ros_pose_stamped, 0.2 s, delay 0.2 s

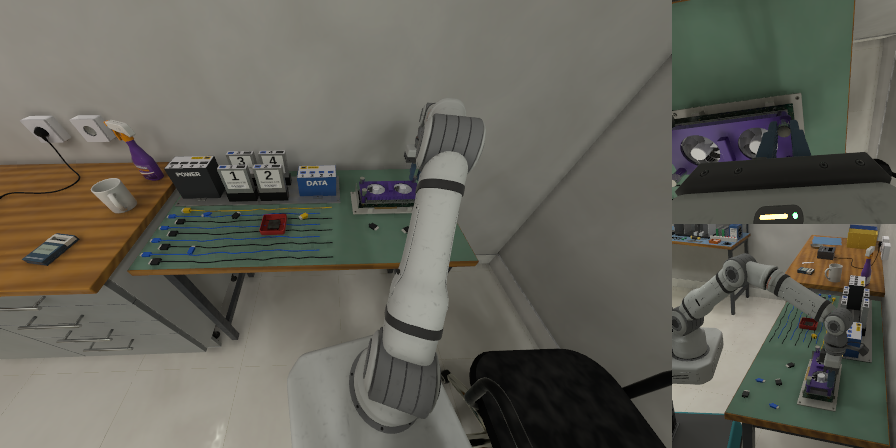R 630 -337 95, 0 0 -100, -26 -97 0, 17. Camera 1 131 590, 67 -17 -72, -24 -97 0
pose: {position: {x: 0.6303, y: -0.3369, z: 0.0946}, orientation: {x: 0.991, y: -0.131, z: 0.002, w: 0.001}}
gripper: {position: 0.0172}

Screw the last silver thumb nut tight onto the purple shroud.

pose: {position: {x: 0.6305, y: -0.3366, z: 0.0934}, orientation: {x: 0.985, y: -0.174, z: 0.002, w: 0.001}}
gripper: {position: 0.0001}
